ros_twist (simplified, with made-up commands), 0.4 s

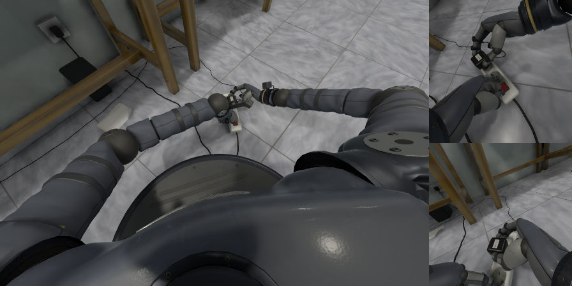R 541 -252 89, 11 80 -59, 99 -14 0, 33, tips 15 25 124, 24 72 125, 8 73 125, -10 42 56, -22 42 51. L 419 -200 59, -40 -12 -91, -87 36 34, 0, tips 33 -78 94, 30 -115 119, 5 -40 64, -10 -38 59, -22 -37 55. Camera 104 -17 698, 38 -12 -92, -31 -95 0

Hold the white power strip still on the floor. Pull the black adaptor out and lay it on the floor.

right_twist: {linear: {x: -0.004, y: -0.009, z: 0.068}, angular: {x: -0.16, y: -0.04, z: 0.07}}
right_gripper: {position: 0.018}
right_thumb: {thumb_x: 0.003, thumb_y: 0.001, thumb_z: -0.002}
right_index: {index_x: 0.000, index_y: 0.000, index_z: 0.000}
right_middle: {middle_x: 0.000, middle_y: -0.001, middle_z: -0.002}
right_ring: {ring_x: 0.001, ring_y: 0.003, ring_z: -0.002}
right_little: {little_x: 0.000, little_y: 0.000, little_z: 0.000}
left_twist: {linear: {x: 0.010, y: -0.023, z: 0.037}, angular: {x: 0.00, y: 0.00, z: 0.00}}
left_gripper: {position: 0.000}
left_thumb: {thumb_x: 0.000, thumb_y: 0.000, thumb_z: 0.000}
left_index: {index_x: 0.000, index_y: 0.005, index_z: 0.001}
left_middle: {middle_x: 0.000, middle_y: 0.000, middle_z: 0.000}
left_ring: {ring_x: 0.000, ring_y: 0.000, ring_z: 0.000}
left_little: {little_x: 0.000, little_y: 0.000, little_z: 0.000}
